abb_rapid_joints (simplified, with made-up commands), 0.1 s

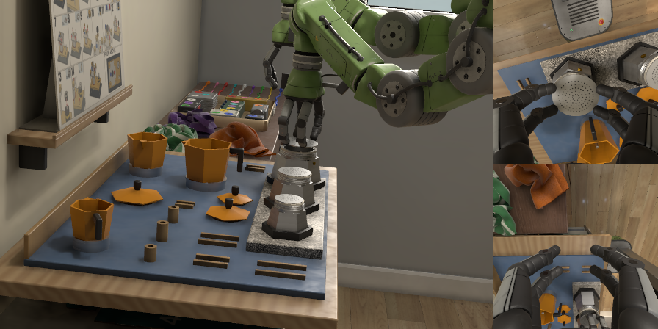R joints 35 -18 89 44 114 156 -102, 418 -432 1020, 0 1 -100, -100 -1 0, 45, tips 19 -30 147, 18 31 146, -18 30 147, -18 -30 146. L joints -50 3 45 69 111 158 56, 372 -144 952, 0 0 -100, 26 96 0, 55, tips 18 36 136, 18 -35 135, -18 -35 135, -18 35 135. Torso joints 768. Base. Camera 343 1446 1329, 8 -96 -26, -99 -10 8
T_ROB_R: MoveAbsJ [34.9,-18.0,89.3,44.2,113.6,155.6,-102.1], v10, fine, tool0;
T_ROB_R: g_MoveTo 45.0;
T_ROB_R: Set_thumb [18.7,-30.5,147.0];
T_ROB_R: Set_index [18.4,30.6,146.4];
T_ROB_R: Set_middle [-18.4,30.4,146.7];
T_ROB_R: Set_ring [-18.4,-30.0,146.4];
T_ROB_L: MoveAbsJ [-49.5,2.9,44.9,68.8,111.4,157.8,55.6], v10, fine, tool0;
T_ROB_L: g_MoveTo 54.9;
T_ROB_L: Set_thumb [17.9,35.7,135.7];
T_ROB_L: Set_index [18.4,-35.2,135.2];
T_ROB_L: Set_middle [-18.4,-34.7,135.2];
T_ROB_L: Set_ring [-18.4,35.2,135.1];
Set_torso [767.6];
Set_base [0.0,0.0,0.0];

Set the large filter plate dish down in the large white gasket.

T_ROB_R: Set_index [18.4,30.4,146.4];
T_ROB_R: Set_middle [-18.4,30.7,146.7];
T_ROB_R: Set_ring [-18.4,-29.7,146.4];
T_ROB_L: MoveAbsJ [-49.7,3.4,44.3,68.9,111.7,157.5,56.0], v30, fine, tool0;
T_ROB_L: g_MoveTo 52.3;
T_ROB_L: Set_thumb [17.9,35.1,135.6];
T_ROB_L: Set_index [18.4,-33.5,134.8];
T_ROB_L: Set_middle [-18.4,-33.8,135.3];
T_ROB_L: Set_ring [-18.4,33.1,134.2];
Set_base [0.0,-0.1,0.0];
